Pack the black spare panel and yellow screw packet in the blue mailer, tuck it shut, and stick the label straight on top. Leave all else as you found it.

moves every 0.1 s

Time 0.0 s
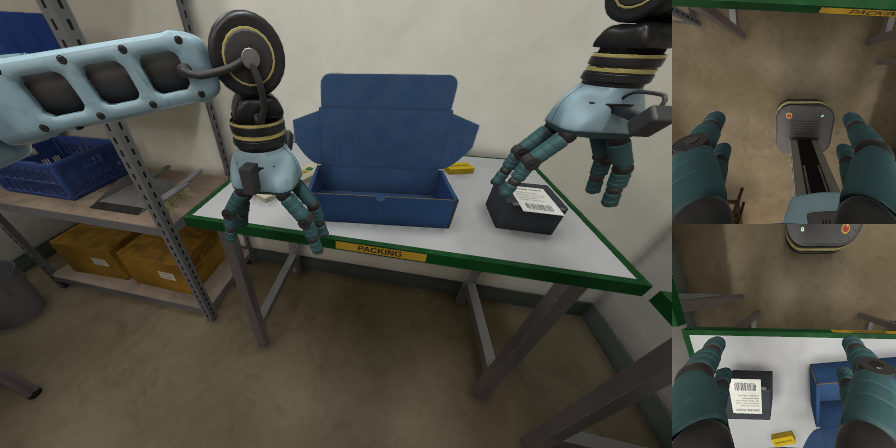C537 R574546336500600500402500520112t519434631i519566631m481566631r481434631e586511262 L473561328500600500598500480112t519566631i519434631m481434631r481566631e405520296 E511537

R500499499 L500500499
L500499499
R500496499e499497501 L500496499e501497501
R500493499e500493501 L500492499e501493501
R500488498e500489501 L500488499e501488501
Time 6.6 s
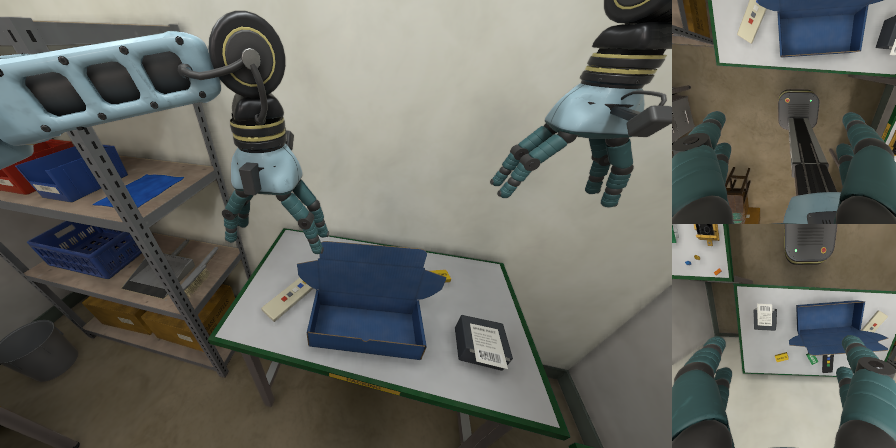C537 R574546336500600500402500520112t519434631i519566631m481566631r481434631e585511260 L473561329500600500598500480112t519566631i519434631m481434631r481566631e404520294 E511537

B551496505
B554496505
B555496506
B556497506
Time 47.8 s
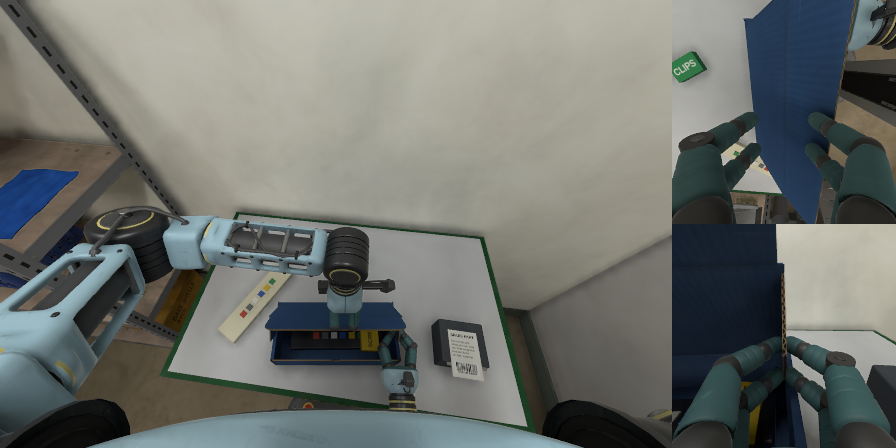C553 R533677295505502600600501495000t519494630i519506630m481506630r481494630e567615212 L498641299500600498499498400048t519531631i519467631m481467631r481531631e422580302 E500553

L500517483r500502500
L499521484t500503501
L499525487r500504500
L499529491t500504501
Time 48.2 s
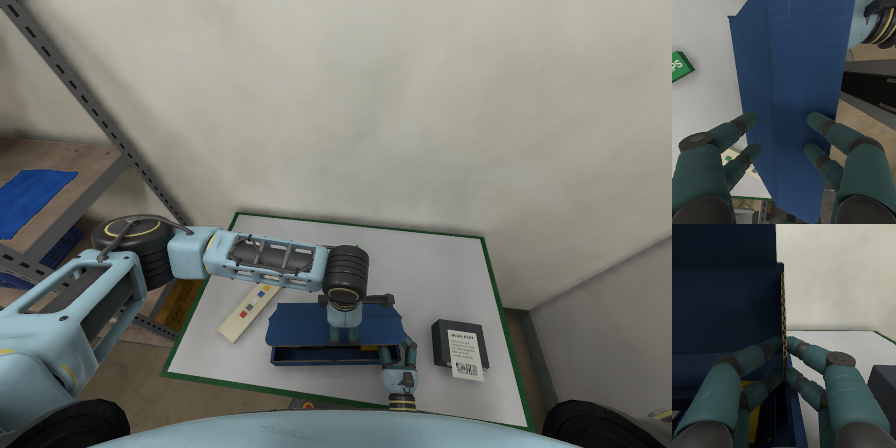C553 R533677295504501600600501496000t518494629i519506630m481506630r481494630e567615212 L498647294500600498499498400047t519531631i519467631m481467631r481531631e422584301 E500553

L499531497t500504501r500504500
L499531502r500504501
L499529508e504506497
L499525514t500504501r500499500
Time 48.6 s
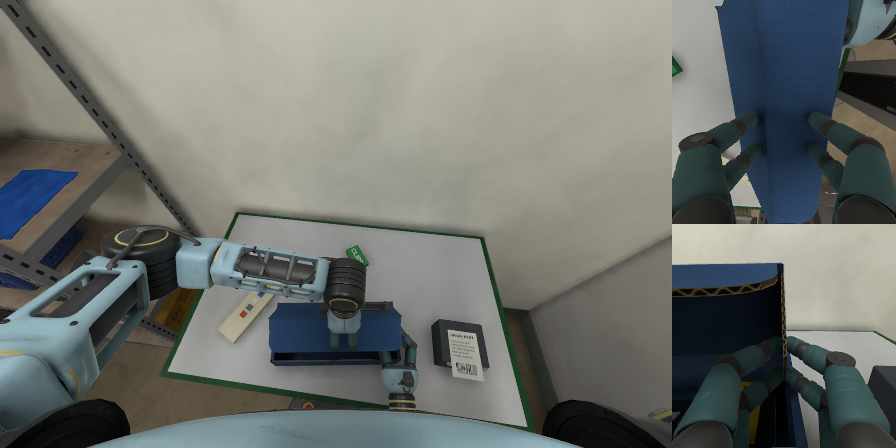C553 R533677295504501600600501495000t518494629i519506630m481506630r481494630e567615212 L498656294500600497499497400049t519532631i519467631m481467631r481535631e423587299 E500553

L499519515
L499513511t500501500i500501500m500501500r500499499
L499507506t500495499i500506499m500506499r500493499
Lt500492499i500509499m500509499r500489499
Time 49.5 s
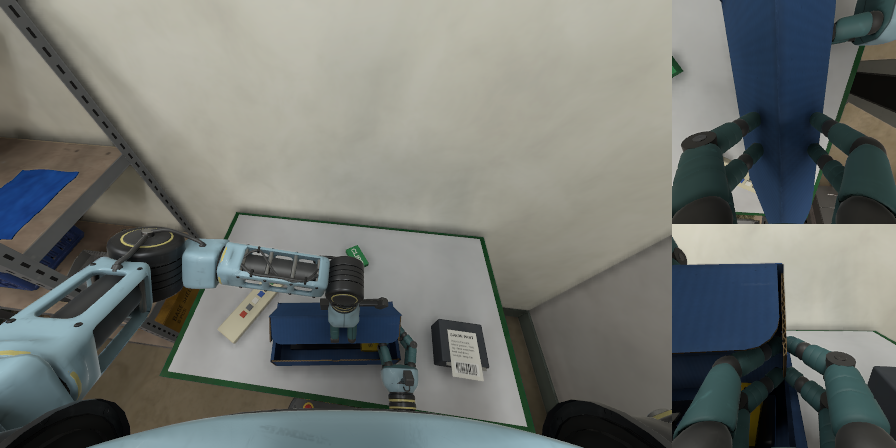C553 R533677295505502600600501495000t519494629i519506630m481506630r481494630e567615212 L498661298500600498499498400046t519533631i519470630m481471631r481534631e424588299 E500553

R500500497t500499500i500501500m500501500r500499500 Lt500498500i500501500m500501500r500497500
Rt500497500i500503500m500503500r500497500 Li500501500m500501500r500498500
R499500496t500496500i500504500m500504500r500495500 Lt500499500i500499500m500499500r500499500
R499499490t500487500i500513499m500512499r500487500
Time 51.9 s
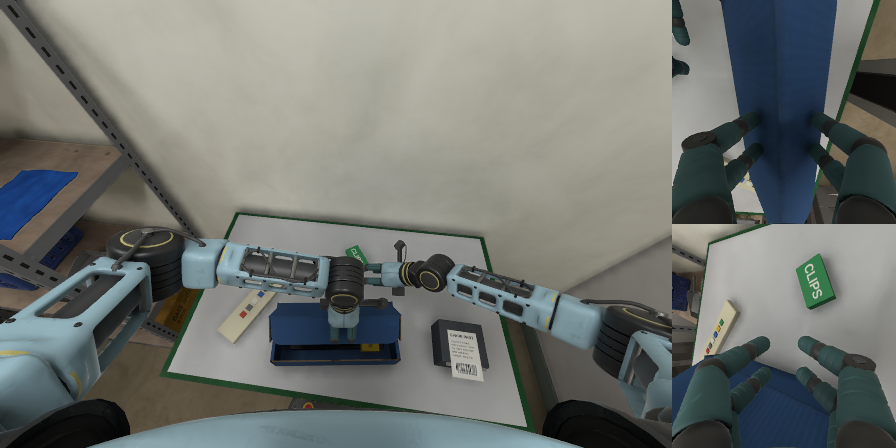C553 R517677334445580526584554511027t519479631i519521631m481521631r481479631e595596272 L498661298500600498499498400048t519534631i519469631m481470631r481535631e424588299 E500553

R455531491466493484500
R468529488475495488500 L499506502505499500500t500497500i500502500
R479527486 L499513503512498500500r500496500
R487520489 L499521498520498500500
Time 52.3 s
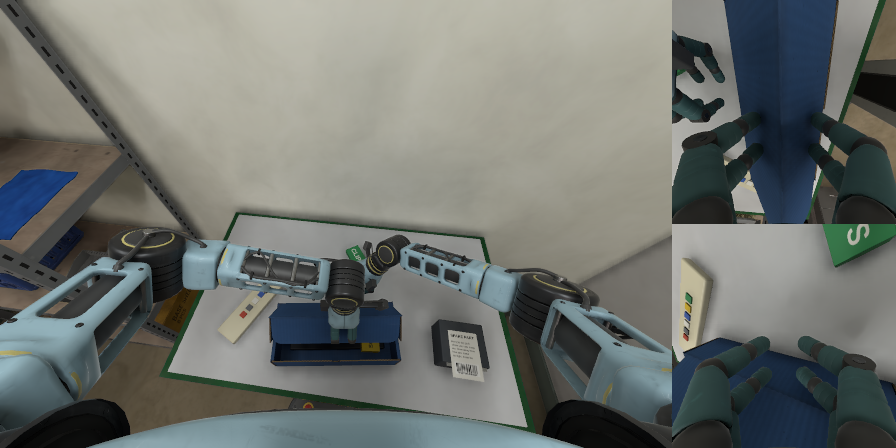C554 R505687330457590495590543501027t519479631i519521631m481521631r481479631e575600284 L498662298500600502500502400047t519533631i519470631m481470631r481534631e425588298 E500553

R494512492 L499526490526499500500r500497500
L499528483531499500500t500499500i500499500r500499500
L500529480532500500500m500499500r500501500e522523486
L500529480528500500500i500498500e523523485
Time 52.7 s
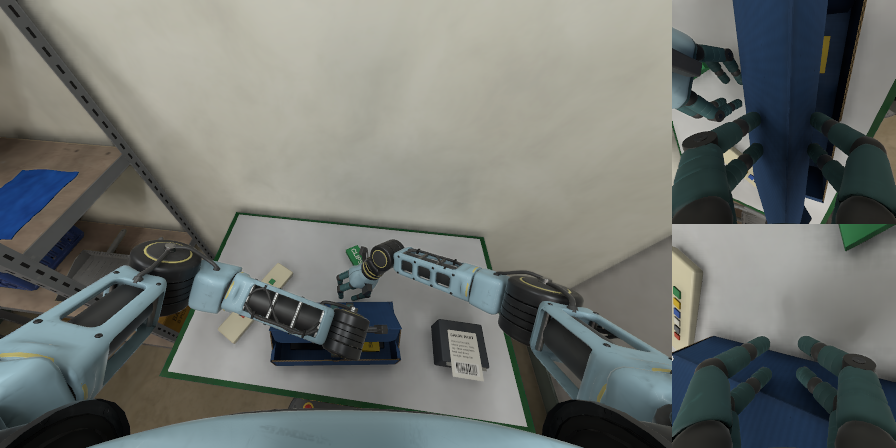C553 R503690329458590494591542501027t519479631i519521631m481521631r481479631e572602284 L498671295499595533501533405047t519533631i519470631m481470631r481533631e428594295 E500553

L501526481519500499500m500499500
L500522482505500499500t500499500
L500517483490500499500i500502500m500502500r500499500
L500514485479500500500t500495500i500509499m500509500r500494500
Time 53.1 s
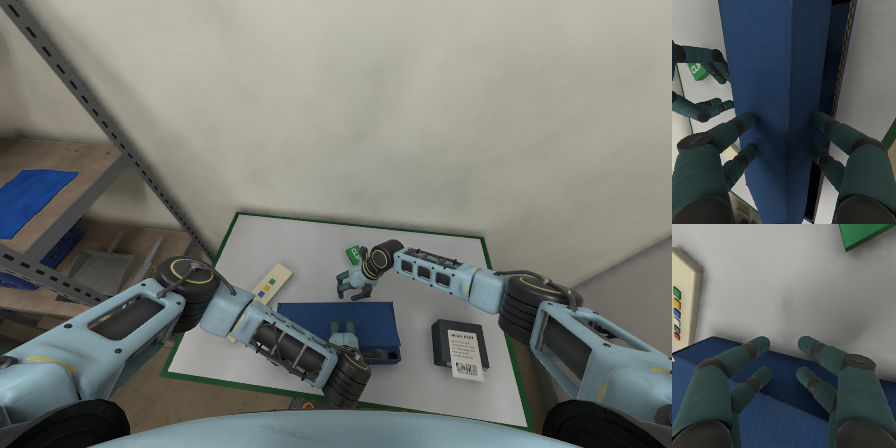C553 R503690329458590494591542501027t519479631i519521631m481521631r481479631e572602284 L498678289499590544501544410054t519535631i519464631m481465631r481535631e433599291 E500553

L500511488473500500500t500493499i500513498m500513498r500491499
L500510492471500499500i500514498m500514498e489494504
L500510494471500499500
L500511496476500499500t500494499i500512499m500511499
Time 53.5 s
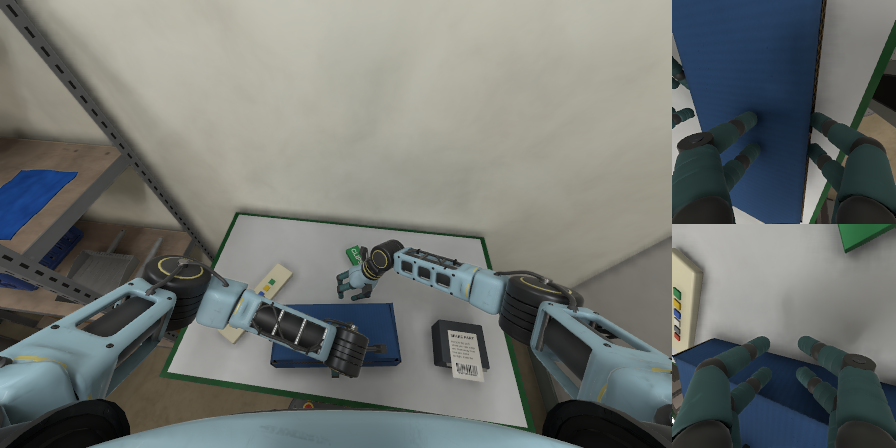C554 R503690328458590494591542501027t519479631i519521631m481521631r481479631e572602284 L498681285499599515500515401048t519531631i519467631m481469630r481531631e430598292 E500553

L500512498483500499500t500494500i500512499m500511499r500492499
L499510499t500494500i500511499m500509499r500492499
Lt500499500i500504500m500501500r500497500
Lt500507501i500492501m500490502r500507501
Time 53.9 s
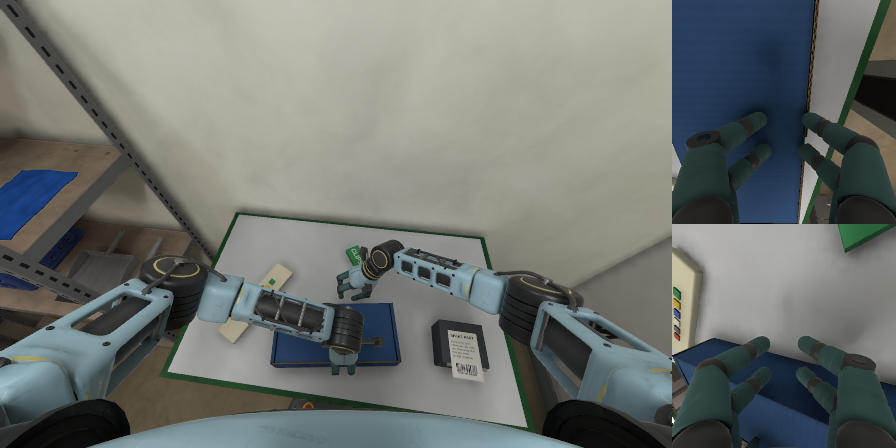C554 R503690328458590494591542501027t519479631i519521631m481521631r481479631e572602284 L498684285500600501501501400034t519526630i519475630m481479629r481524630e429598291 E500553

Lt500509501i500490502
Lt500509501i500489502m500491502r500507501
Lt500502500i500490501m500491501
Li500490501m500492501
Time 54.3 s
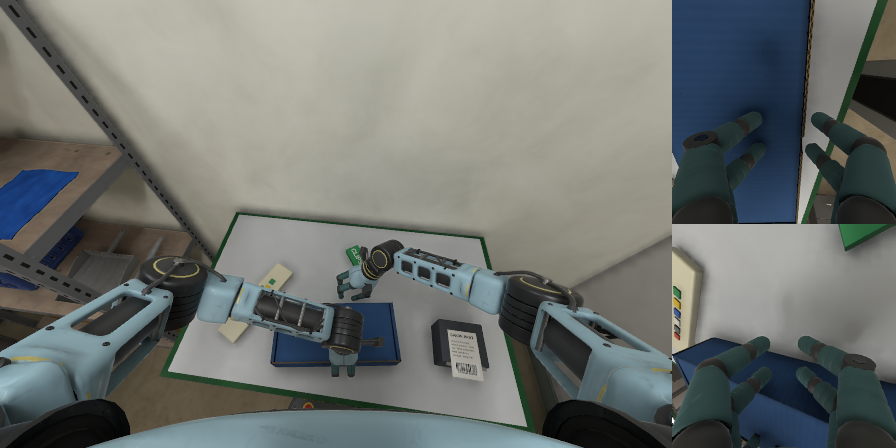C553 R503690329458590494591542501027t519479631i519521631m481521631r481479631e572602284 L498684285500600501500501400048t519534631i519470631m481471631r481532631e429598292 E500553

L500500500t500498500m500492501
Li500492501m500492501
Lm500493500
Li500496500
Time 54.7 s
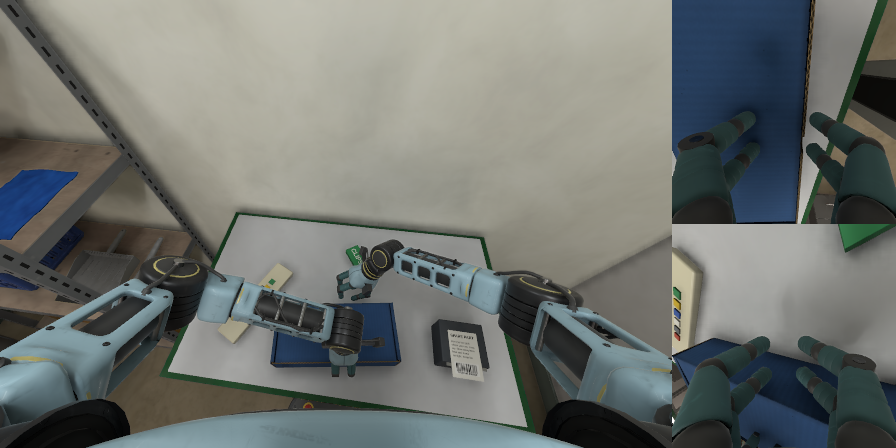C554 R503690328458590494591542501027t519479631i519521631m481521631r481479631e572602284 L498684285500600500500500400053t519533631i519464632m481465632r481532631e429598292 E500553

Li500498500m500498500
Li500499500m500503500
L499502501m500504500
R500500500 L498503502i500501500m500504500
L498504502m500504500
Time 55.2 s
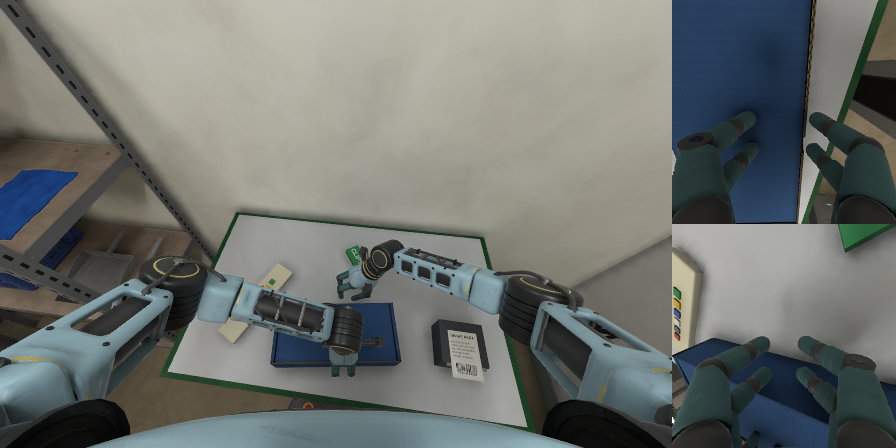C554 R503690328458590494591542501027t519479631i519521631m481521631r481479631e572602284 L498684285500600501500501400052t519533631i519465631m481465631r481532631e429598292 E500553

Li500501500m500504500
hold
Lm500503500
Li500500501m500503500
L498503499
R499494500 L496497499t500490500i500509500m500510500r500490500
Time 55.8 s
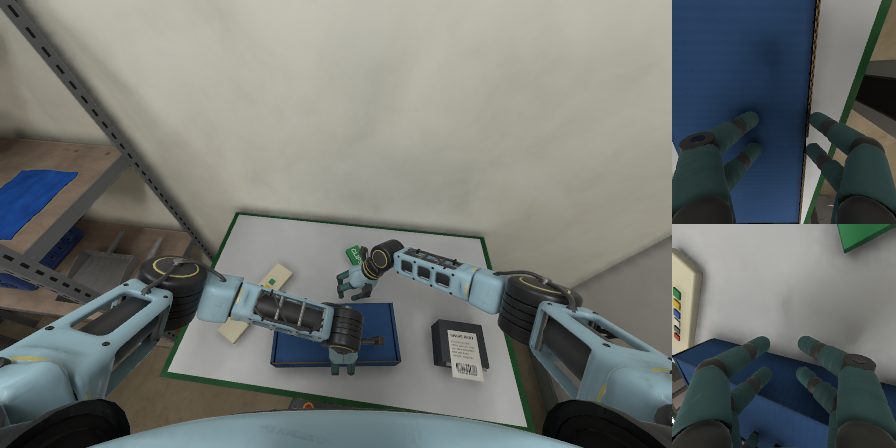C554 R503690329458590494591542501027t519479631i519521631m481521631r481479631e572602284 L498684286500600501500501400049t519532631i519467631m481468631r481532631e429598292 E500553

R499480503501500499500 L491484499t500488500i500512500m500512500r500488500
R505468499504497495500 L482471500t500494500i500512500m500512500r500488500
R518463485510490488500 L467464505t500505500i500510500m500505500r500494500
R533468467516484481500 L454467511i500505500m500505500r500495500e451473505
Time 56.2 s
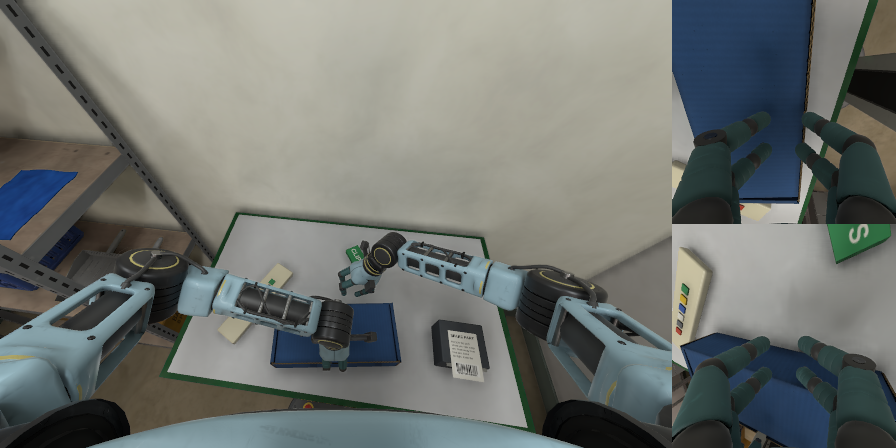C554 R507681327465594498593535509027t519479631i519521631m481521631r481479631e578598284 L491676286500600500500500400031t519527632i519480631m481479631r481520631e422595293 E500553

R544476452520480477500 L444475519t500496499i500503499m500503499r500496499e445470501
R549484444521478476500 L440482525t500483496i500515494m500516494r500484494e445469496
R551490441523476475500 L438486529t500494500i500502500m500502500r500499500e446469490
R551494440524476474500 L438487531t500497500e449469486
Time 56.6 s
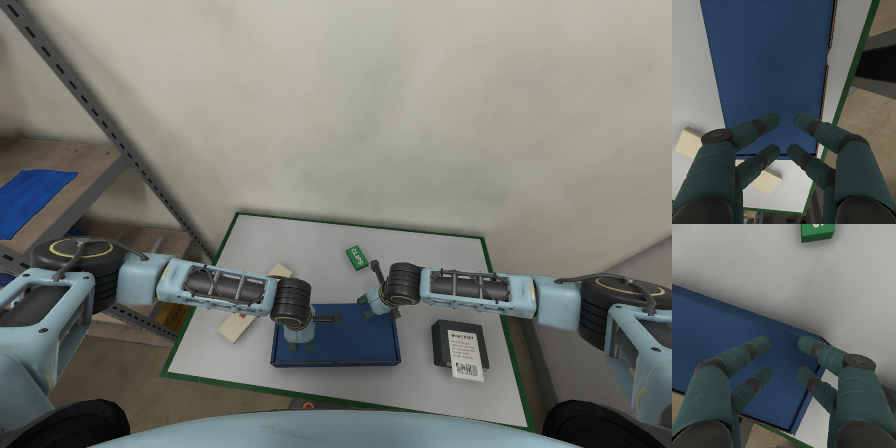C554 R523676310490598517592503538027t519479631i519521631m481521631r481479631e594592279 L472669295500600500500500400015t519518630i519487629m481487629r481512629e404585292 E500553

R550497441525475473500 L439488531t500497499i500504499m500504499r500496499e453470482
R550499441526476473500 L443489529t500499500i500497501m500497501r500503501e460474481
R549502442526476472500 L452490524t500498500i500504499m500504499r500496499e468478482
R550505443526476472500 L464493518t500501502i500495502m500495502r500505502
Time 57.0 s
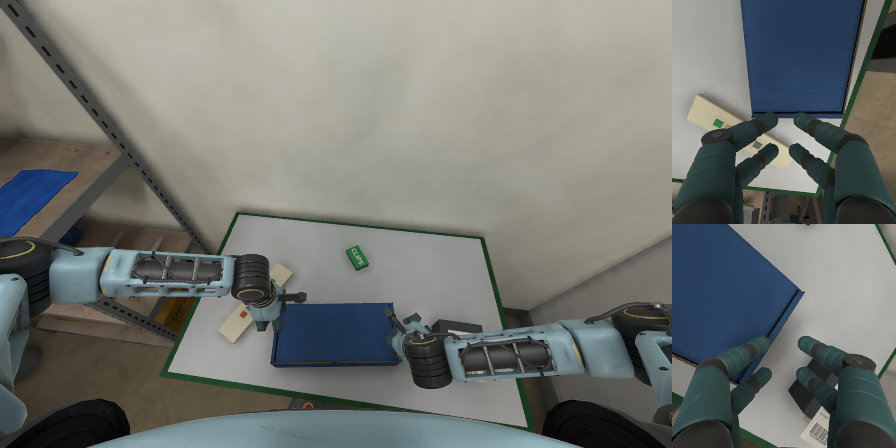C554 R541676292511589545574462556027t519479631i519521631m481521631r481479631e602591270 L454666305500600500500500400013t519516630i519487630m481487629r481513630e390576286 E500553

R552508443526476472500e510513459 L479496510t500500501r500504501
R555511443526477473500e511514448
R557515442525478474500e508514446
R559518445524479475500e504513450
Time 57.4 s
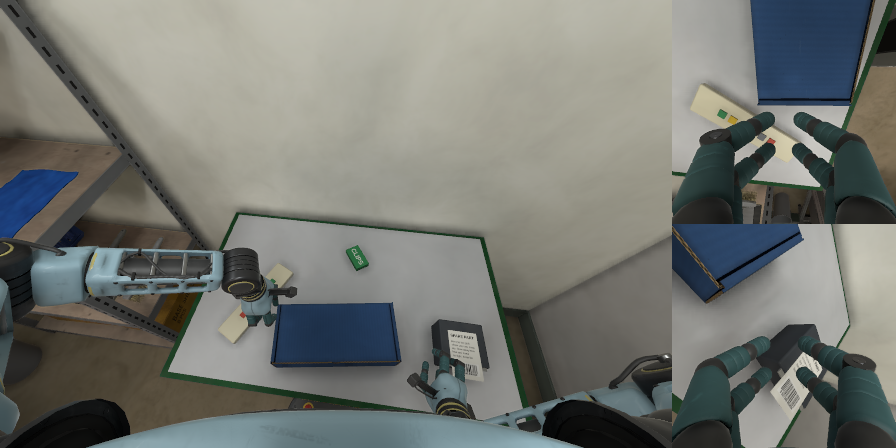C553 R559679275520566572542428555027t519479631i519521631m481521631r481479631e605595255 L450665307500600500501500400017t519517631i519483631m481483631r481517631e386574284 E500553

R558522451523479476500e497514457
R552523462521480479500e491516464
R539521478518483482500e486518475
R524516491514488487500
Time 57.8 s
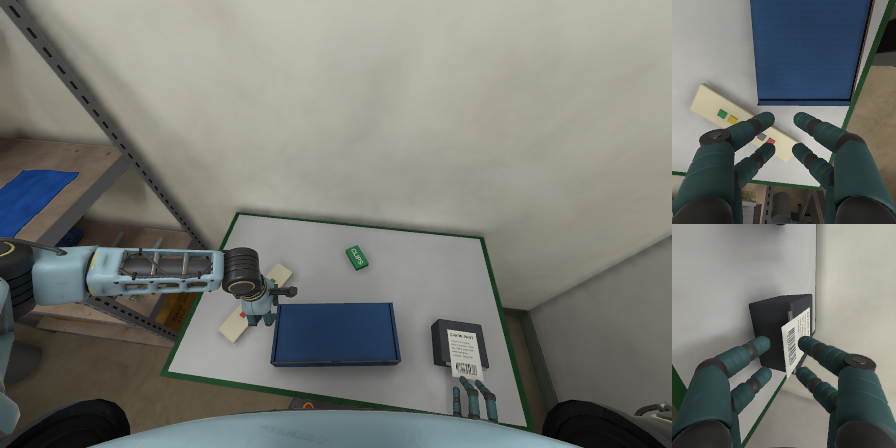C553 R575686264515543589512410541027t519479631i519521631m481521631r481479631e603600243 L450665307500600500501500400018t519517631i519483631m481483631r481517631e386574285 E500553

R512510499508493492500
hold
R501501500
L500499499
hold
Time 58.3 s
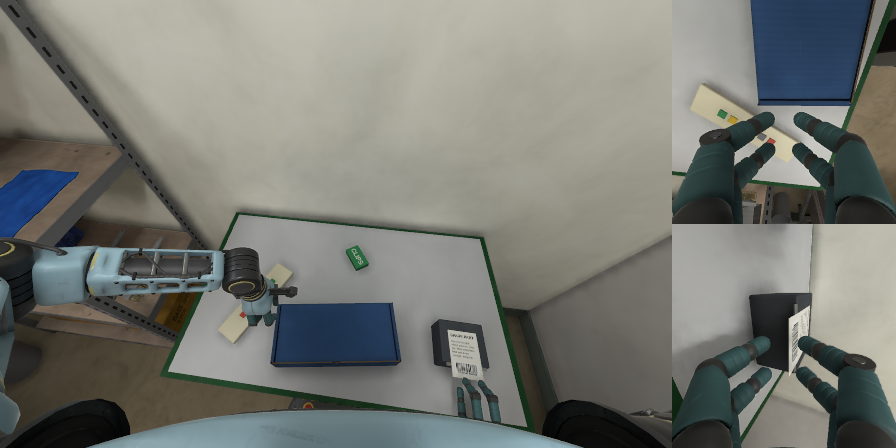C553 R577688264513538592506407537027t519479631i519521631m481521631r481479631e601603241 L450665307500600500501500400018t519517631i519483631m481483631r481517631e387574285 E500553

Rt500503500i500498500m500497500r500503500
R501500508t500504500i500496500m500496500r500504500
R502500518t500504500m500496500
R502499522t500504500i500496500m500496500r500504500
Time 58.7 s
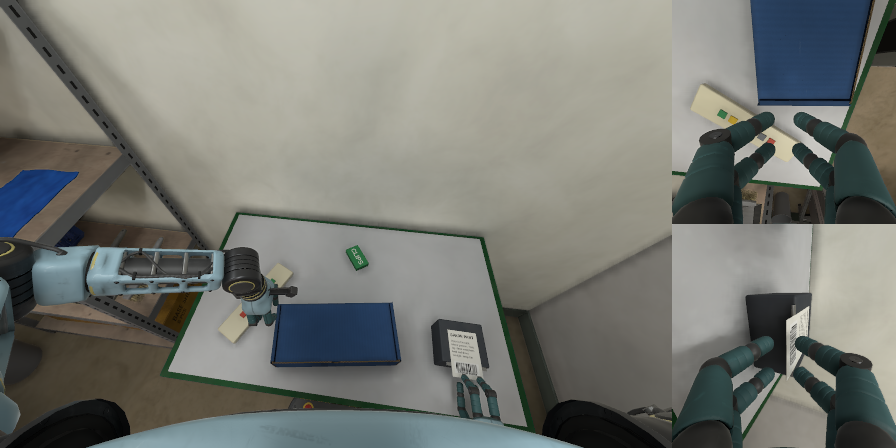C553 R577688268513538592506407537019t519483631i519518631m481517631r481482631e601603242 L450665307500600500501500400018t519517631i519483631m481483631r481517631e387574285 E500553

R502499519t500504500i500496500m500496500r500504500
R501500511t500504500m500496500r500504500
R501500505t500504500i500496500m500496500r500504500
Rt500504500i500496500m500496500r500504500
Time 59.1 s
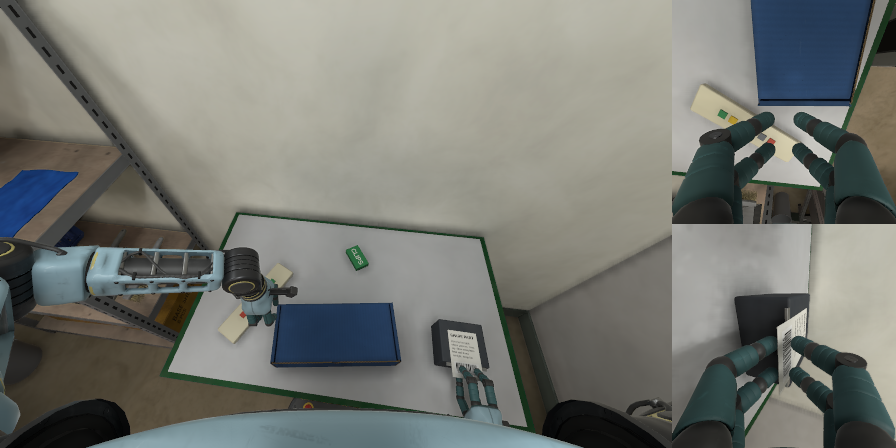C553 R578688271513538592506407537010t519488631i519514631m481513631r481487631e602601243 L450665307500600500501500400018t519517631i519483631m481483631r481517631e387574285 E500553

Rt500504500m500496500r500504500
Rt500504500i500496500m500496500r500504500
Rt500504500i500496500m500496500r500504500
R499496499t500504500m500496500r500504500
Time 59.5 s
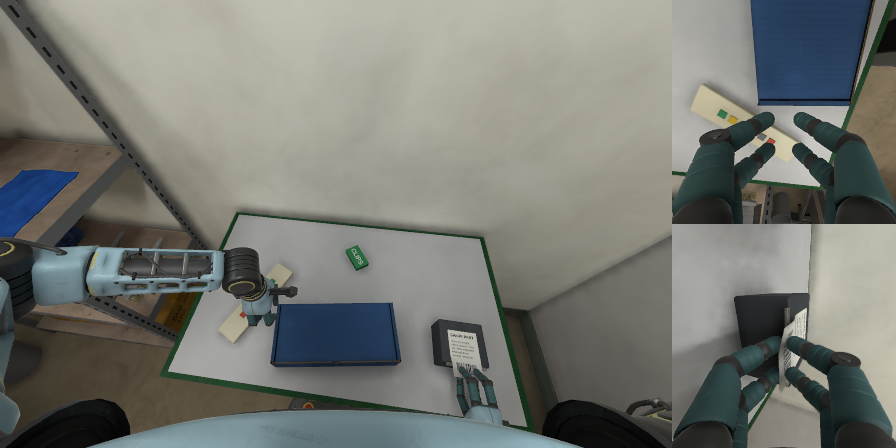C553 R578688272513538592506407537001t519493631i519510631m481508631r481491631e602601243 L450665307500600500501500400018t519517631i519483631m481483631r481517631e387574285 E500553

R499492497t500504500i500496500m500496500r500504500
R499486494t500499500i500496500m500501500r500504500
R499482490t500502499i500498499m500497498r500502499
R498476484t500506497i500493496m500490495r500508496
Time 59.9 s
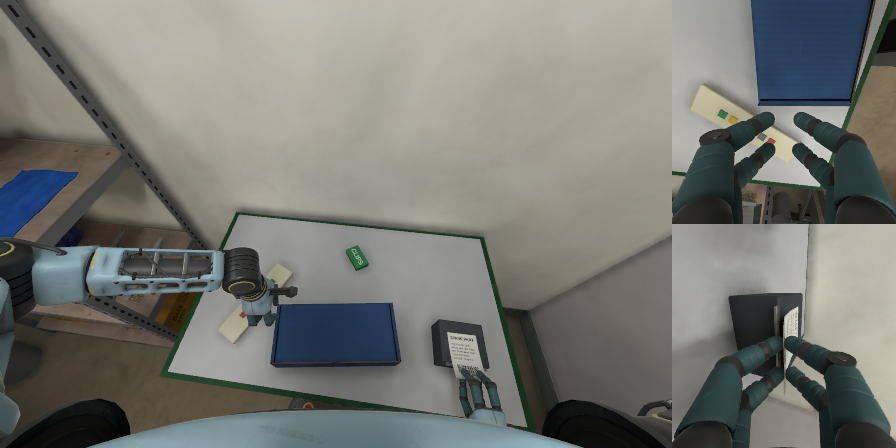C554 R578683270513538592506408538000t519494631i519508631m481508631r481494631e604599243 L450665307500600500501500400018t519517631i519483631m481483631r481517631e387574284 E500553

R497471481t500510495i500488493m500484492r500512493
R497468480t500510495i500486493m500483492r500514493
R495466481m500484492
R482469489501499499500
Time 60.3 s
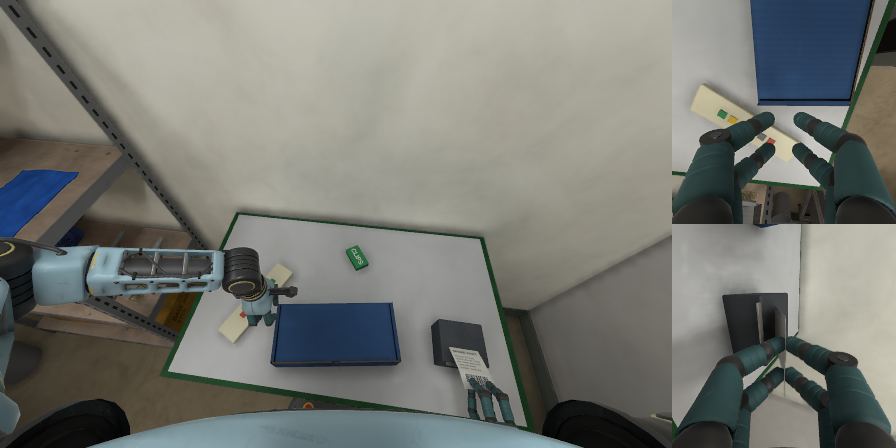C553 R576673264513538591506408538000t519495630i519507630m481506630r481494630e609594241 L450665307500600500501500400018t519517631i519483631m481483631r481517631e387574285 E500553

R464473499501498498500m500486493r500514493
R447479510501497498500
R437483517501496499500
R433487521500496499500
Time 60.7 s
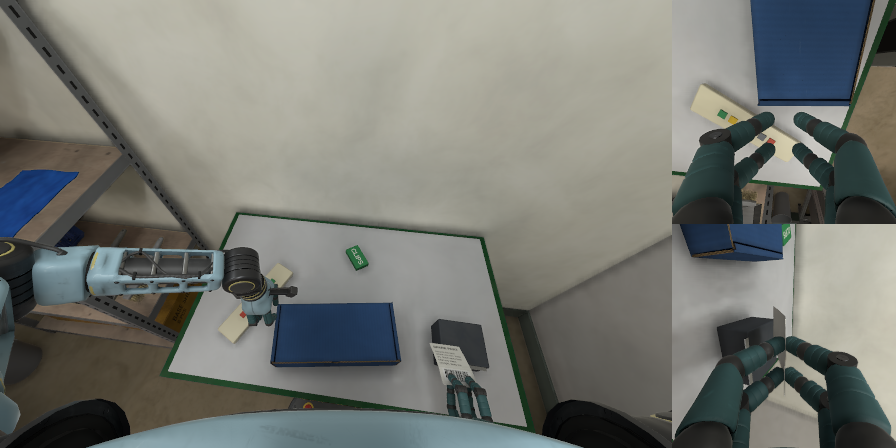C553 R559666267511538592503407538000t519496630i519507630m481506630r481494630e607596241 L450665307500600500501500400018t519517631i519483631m481483631r481517631e387574285 E500553

R432488523500495500500
R432490524500495500500
R432492524500495501500
R432495524500495501500
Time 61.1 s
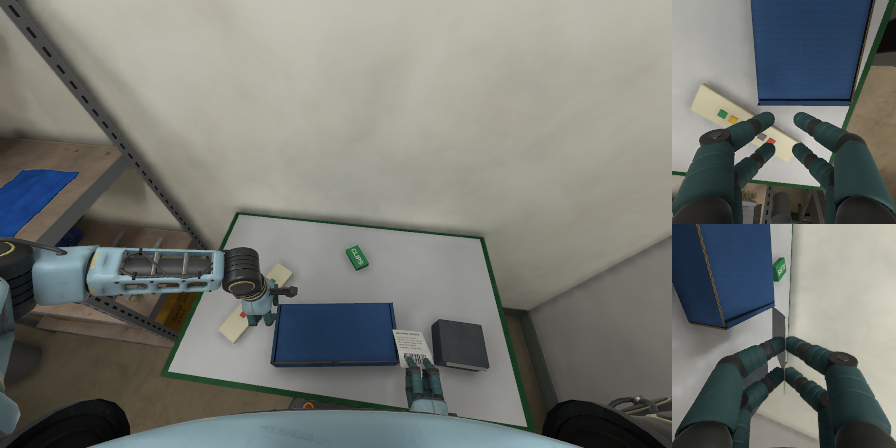C553 R537663275507538592501408538000t519496630i519507630m481506630r481494630e599605244 L450665307500600500501500400018t519517631i519483631m481483631r481517631e387574285 E500553

R432499524499495501500e461528514
R433502525499495501500e457527516
R433506525499496501500e453524516
R434509525498496501500e451521513
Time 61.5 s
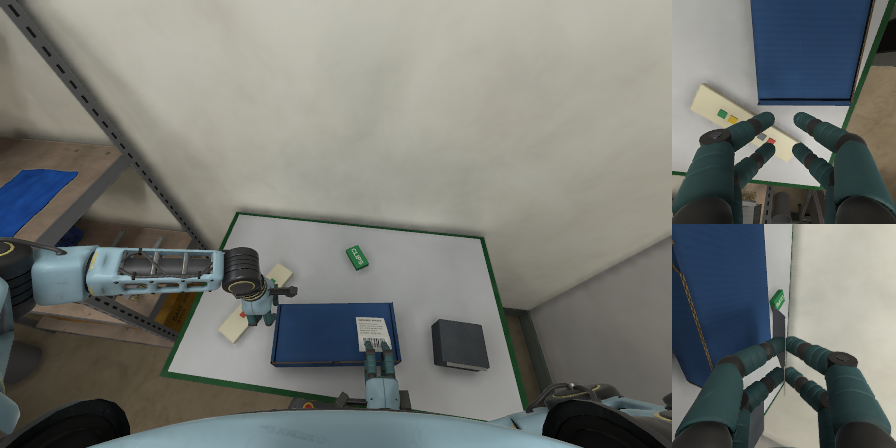C553 R515664284502539592500408539000t519496630i519507630m481506630r481494630e585614248 L450665307500600500501500400018t519517631i519483631m481483631r481517631e387574285 E500553

R436510524498497501500e450518511
R445510521498497501500
R456508517
R472505511
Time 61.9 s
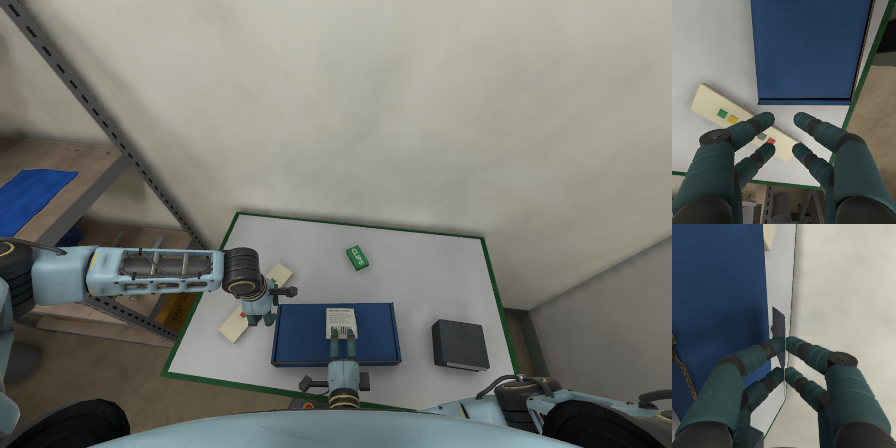C553 R497667291500540592500408540000t519496630i519507630m481506630r481494630e569619251 L450665307500600500501500400018t519517631i519483631m481483631r481517631e387574284 E500553

hold
R496501501499499501500
hold
hold
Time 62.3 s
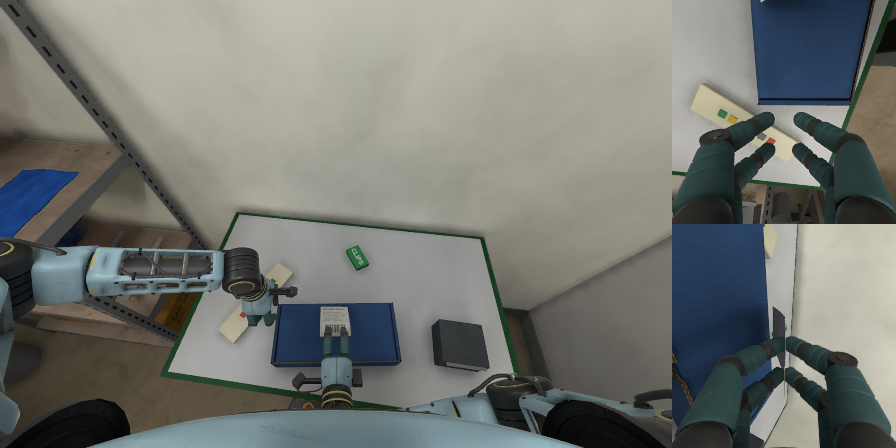C553 R494668292499541591500409541000t519496630i519507630m481506630r481494630e566620252 L450665307500600500501500400018t519517631i519483631m481483631r481517631e387574285 E500553

hold
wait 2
R502500499
hold
hold
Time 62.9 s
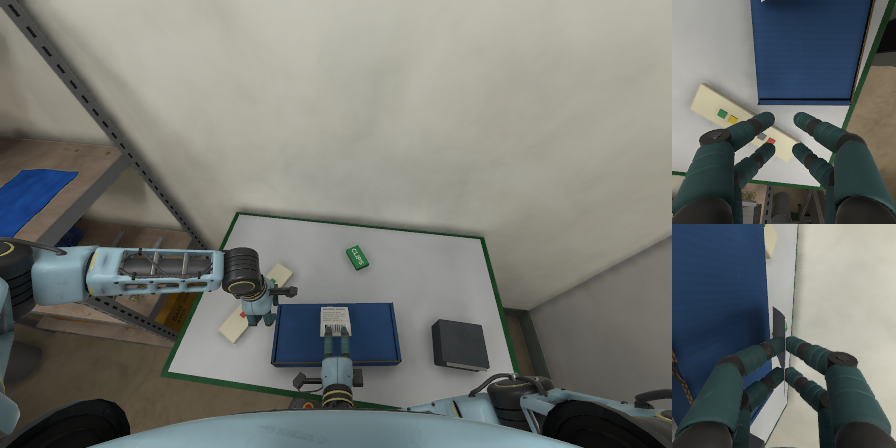C553 R495668292499541591500409541000t519496630i519507630m481506630r481494630e567620252 L450665307500600500501500400018t519517631i519483631m481483631r481517631e387574284 E500553

hold
R501505499 L515504507
R501510499499500500500 L530508514500499500500
R501515498497500500500 L548513521498500501500
R502516497495500500500t500508497r500515492 L560516523495500501500e558520533
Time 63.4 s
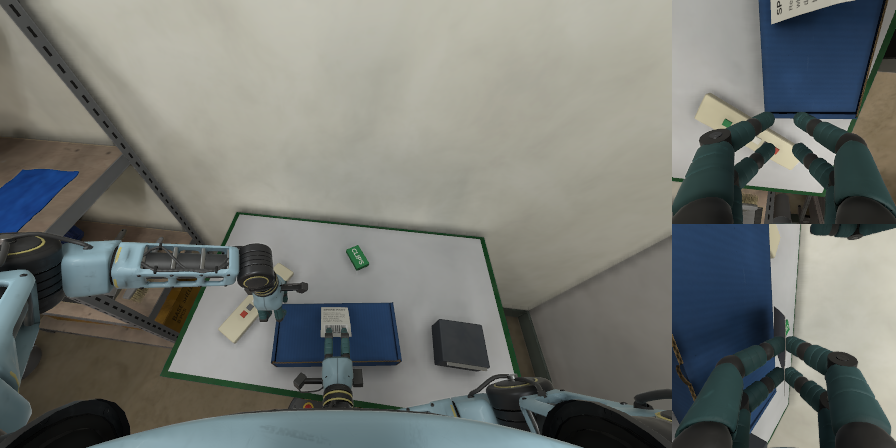C553 R495670292499542591500409542000t519496630i519507630m481506630r481494630e566620252 L458668311500600499501499400018t519517631i519483631m481483631r481517631e394577290 E500553

R502516495493500500500 L567519523492501501500e569522532
R501514494492500500500 L569520519491502501500e573522525
R500510494493500500500 L569516506496501500500e567520516
L564512493502500499500e555516507
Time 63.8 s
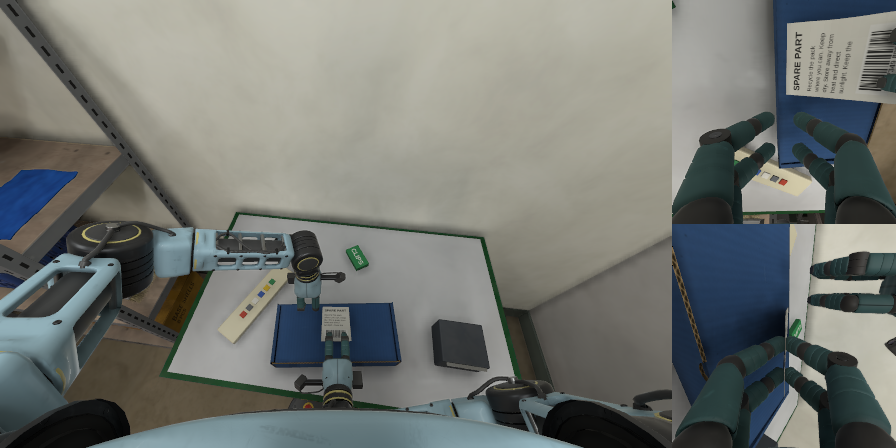C554 R495675290499549587500413549000t519496630i519507630m481506630r481494630e565620250 L479674317498599490500490401018t519517631i519483631m481483631r481517631e417584298 E500553

L551512486508499498500
R500500498 L535516485510499498500
L518519490508499498500
L508520494
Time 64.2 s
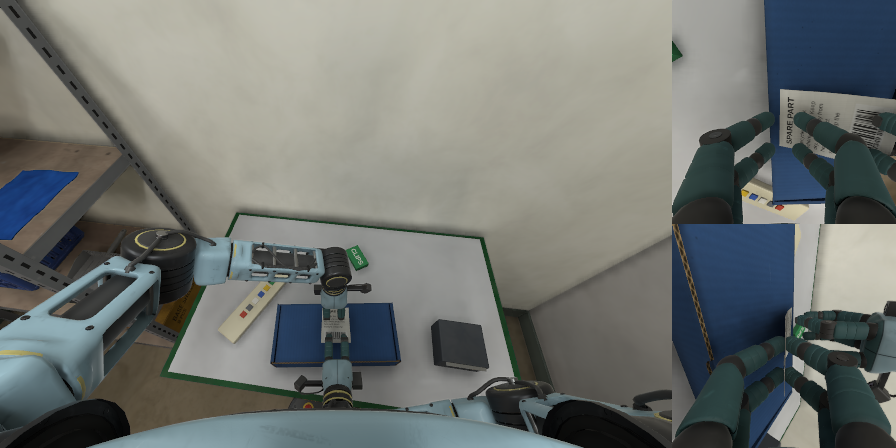C553 R494676290499550586500414550000t519496630i519507630m481506630r481494630e565620251 L493680313499600498501498400018t519517631i519483631m481483631r481517631e428589298 E500553

L502517498
L500514499
hold
hold
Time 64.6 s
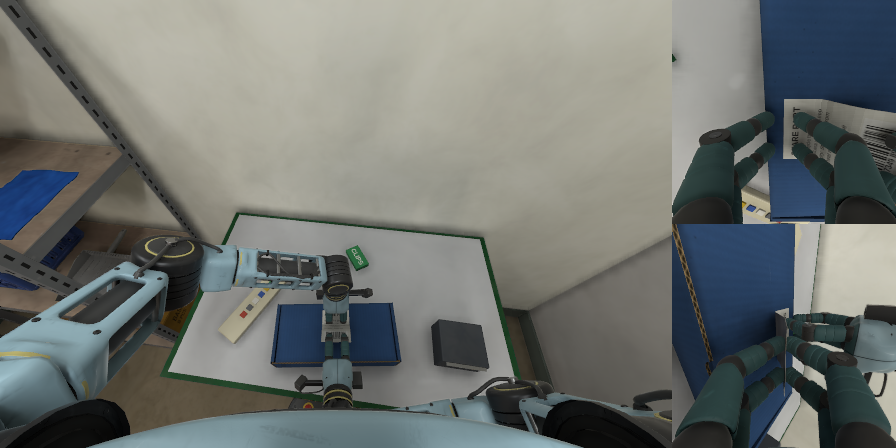C553 R495677290499550586500414550000t519495631i519507630m481506630r481495630e565620251 L494684313500600499501499400018t519517631i519483631m481483631r481517631e430592297 E500553

hold
hold
R500497496497500500500t500507497i500489495m500489495r500512494 Lm500501500
R500495492493500500500t500503499i500496498m500496498r500504498 Lt500501501i500501500r500500501
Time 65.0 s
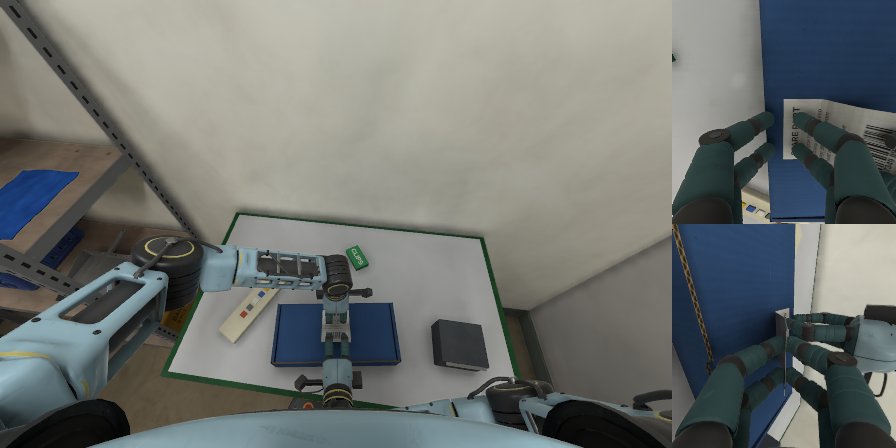C553 R495676291499551586499414551000t519495631i519507630m481506630r481494630e566620251 L494684313500600499501499400018t519517631i519482631m481482631r481517631e429592297 E500553

R500494488490500500500t500499500i500501500m500501500r500499500
R500494485488500500500t500497500i500503500m500503500r500497500
R500494482488499500500t500496499i500506500m500506500r500497499e508499500
R500494483488500500500t500485499i500516501m500516501r500486499
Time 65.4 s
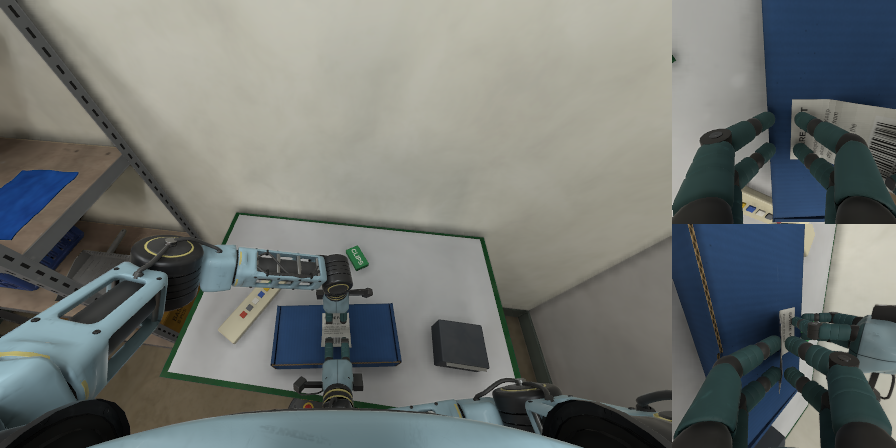C553 R495675287499561579499421561004t519490632i519510630m481509630r481489632e568620250 L494684313500600499501499400018t519518631i519483631m481483631r481517631e429591297 E500553

R500495488491500500500t500476498i500527501m500526501r500472498
R500497493495500500500t500468497i500524501m500525501r500466497 Lt500501500
Rt500472496m500517500r500470496
Rt500480496m500509499r500479495
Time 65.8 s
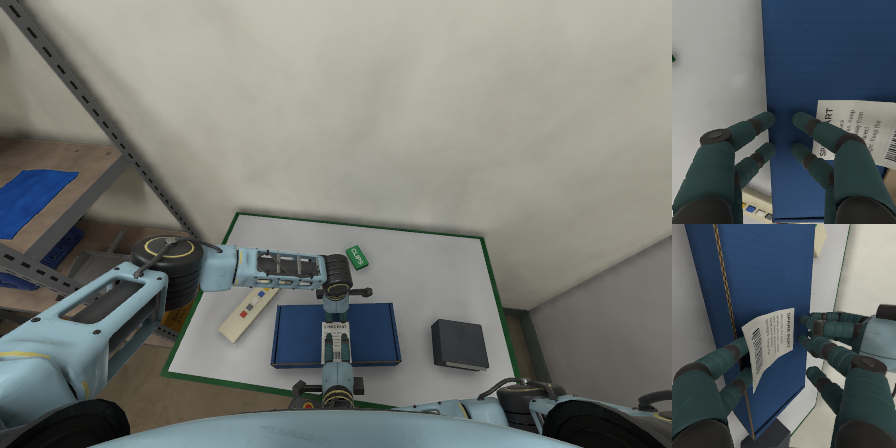C553 R495674284499567574499426567061t519458629i519535632m481534632r481457629e569620250 L494684313500600499501499400017t519516631i519483631m481483631r481516631e429592297 E500553

Rr500494499 Lr500502501
Rt500497500r500508503 Lt500502501i500499500
Rt500503502i500501500r500512504
Rt500505503i500496500m500496500r500508503 Lr500502501
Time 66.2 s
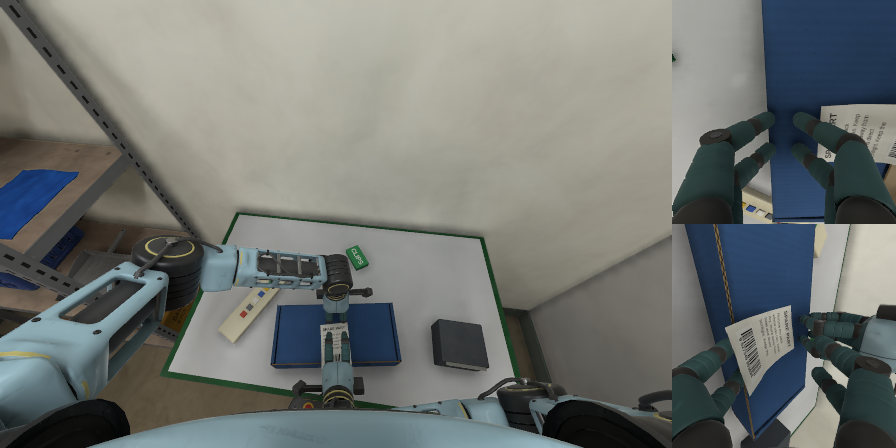C553 R495674284499567574499426567072t519449628i519537631m481538631r481456630e569620250 L494684313500600499501499400017t519516631i519483631m481483631r481516631e430592297 E500553

R499500500t500516502i500484497m500484498r500516500
Rt500523500i500473493m500473494r500526496
Rt500521499i500475493m500475493r500525495 Lt500502501r500503501
Rt500516498i500485496m500484496r500517496
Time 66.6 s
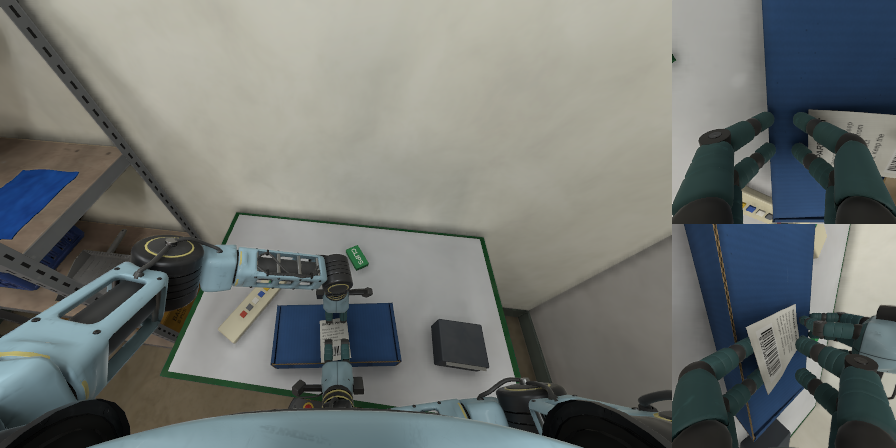C553 R494674284499567574499426567028t519471629i519515627m481516627r481479628e569620250 L494684313500600499501499400018t519517631i519482631m481483631r481516631e429592297 E500553

R500499500t500509500i500494500m500494500r500506499
Ri500500503m500500503r500500502
Rt500501501i500502503m500502503r500497502 Lt500502501
Rt500505499i500495499m500495499r500505499 L499500499
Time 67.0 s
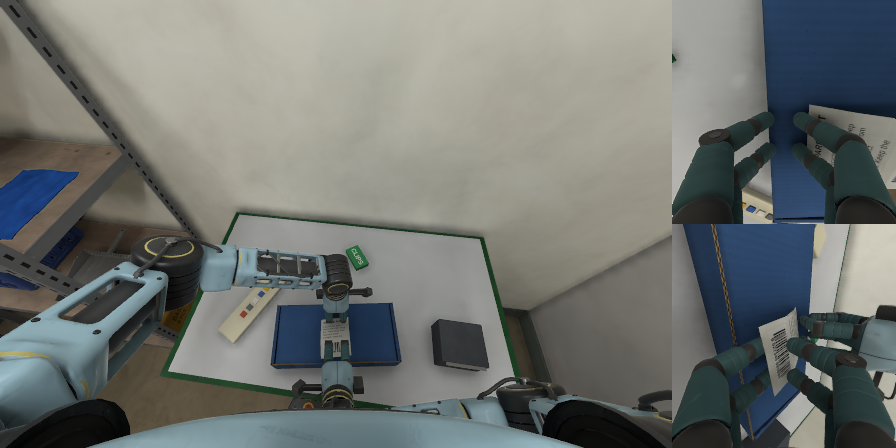C553 R494674285499567574499426567015t519479629i519511628m481511628r481484628e569620250 L494684313500600499501499400018t519517631i519482631m481483631r481516631e429592297 E500553

Rt500513496i500483492m500483492r500517493 L499492499502500500500r500503502
Rt500517493i500476486m500476486r500525488 L499485501505500500500
Ri500482489m500482489r500519490 L499480503508500500500r500501500
Rt500513495i500484491m500478487r500521489 L499482504509500500500t500499499r500498499e495489506
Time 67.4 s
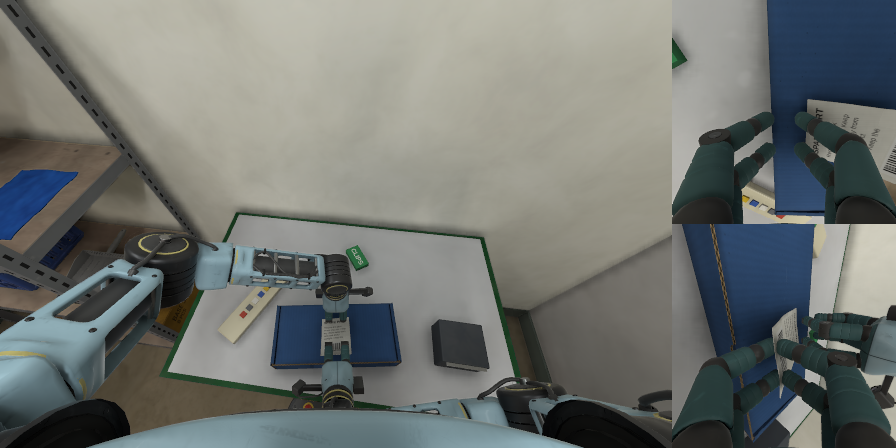C554 R494674284499567574499426567000t519489626i519500623m481504625r481492626e569619250 L494680313500600504501504400020t519518632i519482631m481483631r481519632e427590298 E500553

Rt500511497i500487494m500481490r500517492
R500499500503501500500t500506499i500492498m500487495r500512496 L500495501
R500497502508502500500i500491496r500512495
R500496505512503500500t500507497m500487493r500513494
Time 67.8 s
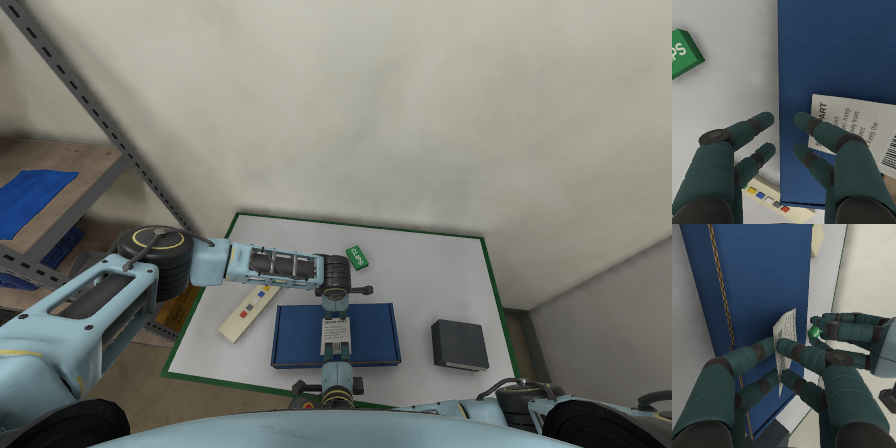C553 R494674285500565576500424565000t519488628i519500625m481503627r481491628e568620250 L494677315500600509501509400018t519517631i519482631m481483631r481517631e426588299 E500553

R501496508515503500500
R500499510515502500500
R500502512513501500500
R500506510509500500500
